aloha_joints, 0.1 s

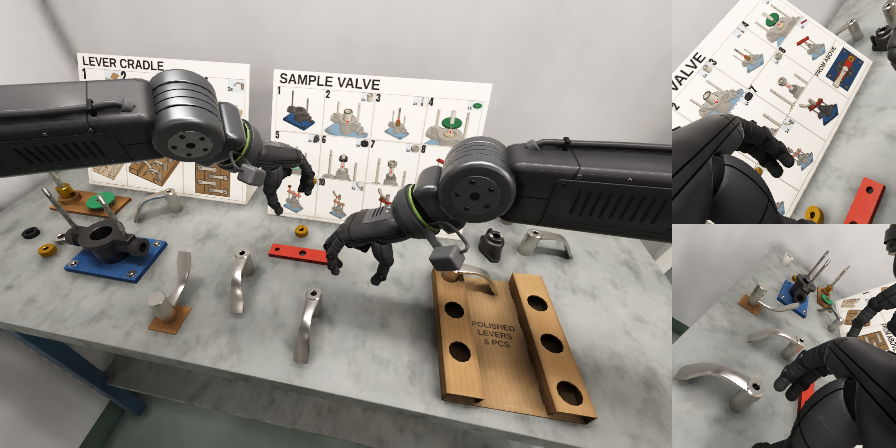R joints 105 33 -100 116 106 -42 -1, 402 41 1001, -7 8 -99, 16 98 7, 44, tips 13 11 104, 20 67 105, 5 68 105, -8 34 55, -18 33 50. L joints 122 60 -112 123 81 -51 41, 495 160 1043, 7 -6 -100, -88 47 -9, 44, tips 13 -11 105, 20 -67 105, 6 -67 105, -8 -33 55, -18 -33 50. Torso joints 674. Base. Camera 135 17 1348, 71 14 -69, 20 -98 0
[2.134, 1.044, -1.960, 2.139, 1.414, -0.896, 0.716, 0.55, 0.013, -0.011, 0.105, 0.020, -0.067, 0.105, 0.006, -0.067, 0.105, -0.008, -0.033, 0.055, -0.018, -0.033, 0.050, 1.837, 0.573, -1.749, 2.018, 1.853, -0.732, -0.015, 0.54, 0.013, 0.011, 0.104, 0.020, 0.067, 0.105, 0.005, 0.068, 0.105, -0.008, 0.034, 0.055, -0.018, 0.033, 0.050, 0.674, 0.000, 0.000, 0.000]

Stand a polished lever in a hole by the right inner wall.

[2.135, 1.263, -1.962, 2.072, 1.641, -0.871, 0.220, 0.54, 0.013, -0.011, 0.105, 0.020, -0.067, 0.105, 0.006, -0.067, 0.105, -0.008, -0.033, 0.055, -0.017, -0.033, 0.049, 1.766, 0.367, -1.733, 1.900, 1.871, -0.715, -0.078, 0.54, 0.012, 0.011, 0.105, 0.020, 0.067, 0.105, 0.005, 0.068, 0.105, -0.008, 0.035, 0.056, -0.018, 0.033, 0.051, 0.673, 0.000, 0.000, 0.000]
